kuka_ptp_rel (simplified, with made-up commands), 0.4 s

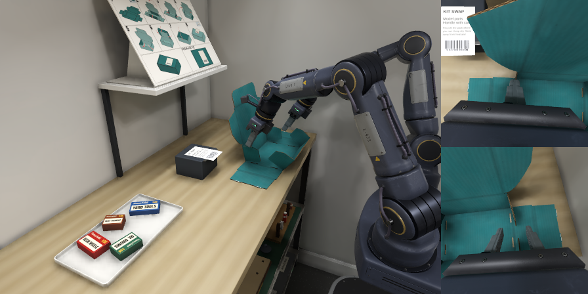R joints -16 19 -10 100 -27 38 17, 545 -204 87, 47 3 -88, 6 -100 0, 48. L joints -36 40 -14 78 -25 52 39, 590 40 87, 41 2 -91, 6 -100 0, 0. Torso joints 373. Base. Camera 108 912 528, 52 -74 -42, -82 -57 -1

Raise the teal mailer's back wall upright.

R: PTP_REL {A1 -2.68, A2 0.23, A3 -6.38, A4 11.01, A5 -9.62, A6 -17.86, A7 8.40}
L: PTP_REL {A1 -0.82, A2 -0.91, A3 -0.37, A4 2.30, A5 -0.44, A6 -1.02, A7 1.06}
